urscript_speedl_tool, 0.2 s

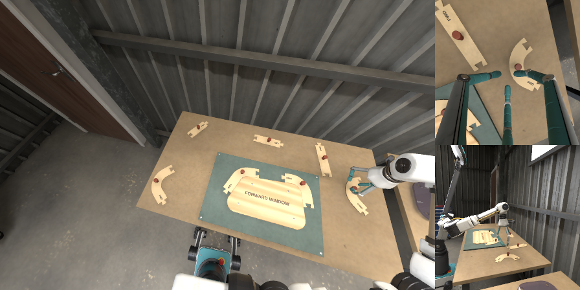R 637 699 168, 18 98 7, 41 -1 -91, 34, tips 0 -23 200, 21 11 200, -20 12 200. Base. Camera 1635, -1 88 48, 100 1 0

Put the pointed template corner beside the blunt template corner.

speedl(in_tool([0.076, 0.045, 0.078, 0.03, -0.48, 0.02]), a=5)
rq_move(205)
set_thumb([0.000, 0.000, 0.000])
set_index([0.000, 0.000, 0.000])
set_middle([0.000, 0.000, 0.000])
set_base([0.000, 0.000, 0.00])
